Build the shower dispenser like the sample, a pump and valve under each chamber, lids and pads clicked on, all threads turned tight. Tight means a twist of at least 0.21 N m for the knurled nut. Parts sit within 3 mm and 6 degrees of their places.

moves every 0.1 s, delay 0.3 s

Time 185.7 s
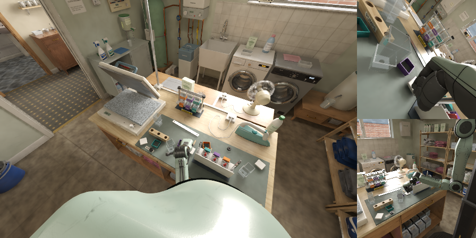C551 R516719350521598497516500599000t527553596i524557649m508552590r486549580e508668236

hold
hold
R508504507i500501500
R516508513
R519510515
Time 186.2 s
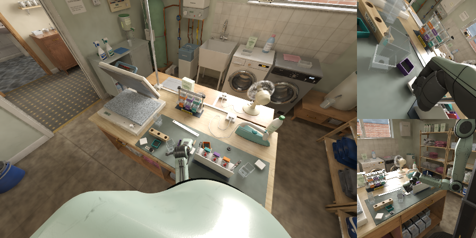C551 R516719350521598497516500599000t527553596i523557649m508552590r486549580e508668236

R517509513
R511508508
R506509503
R502508501
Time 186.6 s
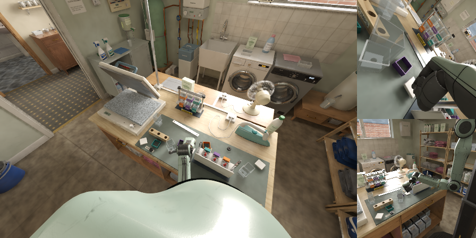C551 R523723355521598497516500599000t527552597i523556649m508552590r486549580e508668241

R500507501
R500506500
R499506499
R497506497
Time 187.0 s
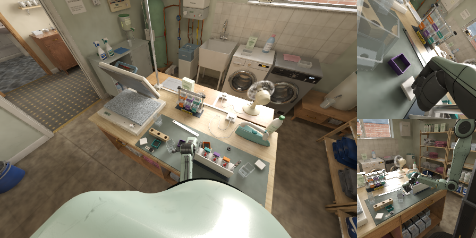C551 R525726358521598497516499599000t527552597i524555648m508552590r486549580e508668243

R495506495
R491507492i499504501
R486507490i499504501
R485507488i499504502
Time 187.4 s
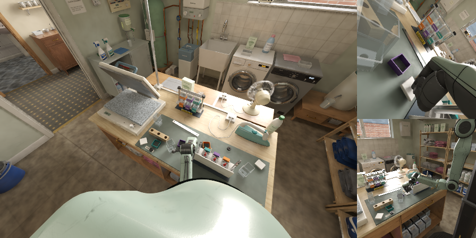C551 R525726357521598498517499599000t527552597i523556648m508552590r486549580e508668242

R486507488i499504501
R488508489i500501500
R490508491i501497499
R494506493i501495499
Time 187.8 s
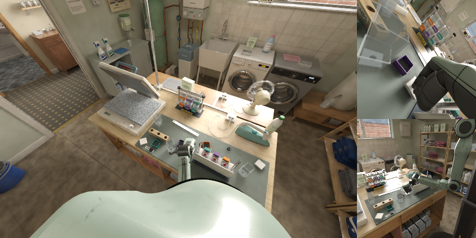C551 R520725354521598498517498599000t527553596i522562650m508552590r486549580e508668238

R498500497i500499500
R500491500i499502501
R501487500i500499500
R501485500
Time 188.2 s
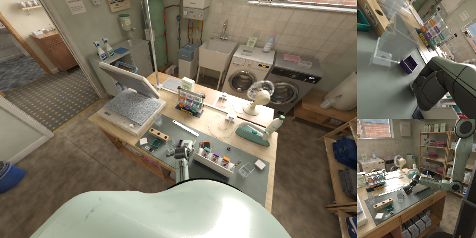C551 R517726351521598497517499599000t527553596i523558649m508552590r486549580e508668236

R500486500
R499492500
hold
hold
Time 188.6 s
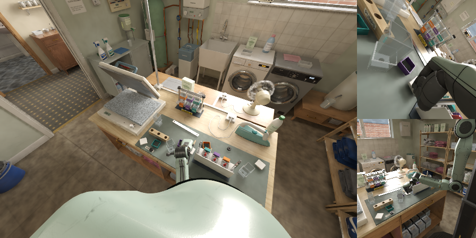C551 R517721351521598497516499599000t527553596i523558649m508552590r486549580e508668237

hold
R507502505500501498500
R514504511499502497500
R518505515499503496500
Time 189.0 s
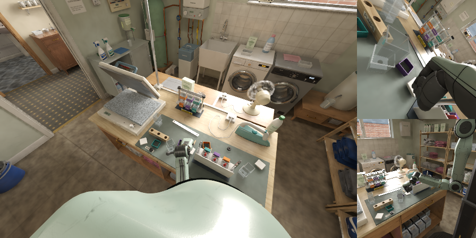C551 R517720351521598497516500599000t527553596i523558649m508552590r486549580e508668236

R520506517499504495500
R521506517499504494500
R521505516499504494500
R518504514499504495500
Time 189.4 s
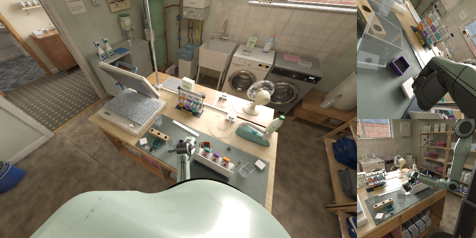C551 R525722357526596494521500598000t527553596i523558649m508552590r486549580e508668244

R514505511500503496500
R507508506
R502511502
R500510500500500500500
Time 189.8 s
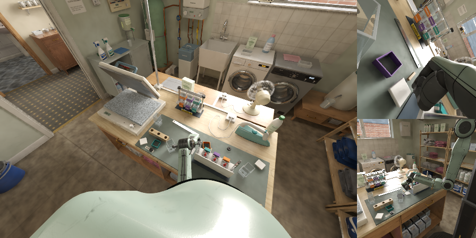C551 R533724363533594491526500596000t527553596i523558649m508552590r486549580e508668252

R500508499
R499505499
R497503498
R494501497
